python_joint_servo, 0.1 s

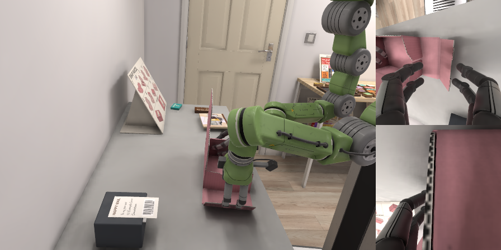R joints -25 -29 16 106 138 59 108, 474 -109 33, 76 -3 -65, 1 100 -3, 4, tips 19 -9 147, 18 11 146, -18 10 146, -18 -10 146. L joints 19 -14 54 67 141 151 16, 454 228 90, -1 -40 -92, 2 92 -40, 65, tips 18 43 147, 18 -38 147, -18 -39 146, -18 38 147. Torso joints 747. Base. Camera 563 852 543, 3 -92 -40, -100 -6 6
right.servo_j([-0.435, -0.504, 0.285, 1.847, 2.402, 1.024, 1.891])
right.gripper.move(0.004)
right.move_thumb(0.019, -0.009, 0.147)
right.move_index(0.018, 0.011, 0.146)
right.move_middle(-0.018, 0.010, 0.146)
right.move_ring(-0.018, -0.010, 0.146)
left.servo_j([0.333, -0.237, 0.940, 1.169, 2.465, 2.639, 0.272])
left.gripper.move(0.065)
left.move_thumb(0.018, 0.043, 0.147)
left.move_index(0.018, -0.038, 0.147)
left.move_middle(-0.018, -0.039, 0.146)
left.move_ring(-0.018, 0.038, 0.147)
torso.move(0.747)
base.move(0.000, 0.000, 0.000)

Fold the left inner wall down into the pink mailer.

right.servo_j([-0.455, -0.501, 0.246, 1.827, 2.328, 0.945, 2.017])
right.gripper.move(0.000)
right.move_thumb(0.019, 0.005, 0.140)
right.move_index(0.018, -0.007, 0.137)
right.move_middle(-0.018, -0.008, 0.137)
right.move_ring(-0.018, 0.010, 0.137)
left.servo_j([0.360, -0.193, 0.846, 1.168, 2.551, 2.565, 0.298])
left.gripper.move(0.068)
left.move_thumb(0.018, 0.042, 0.147)
left.move_index(0.018, -0.042, 0.146)
left.move_middle(-0.018, -0.042, 0.146)
left.move_ring(-0.018, 0.042, 0.146)
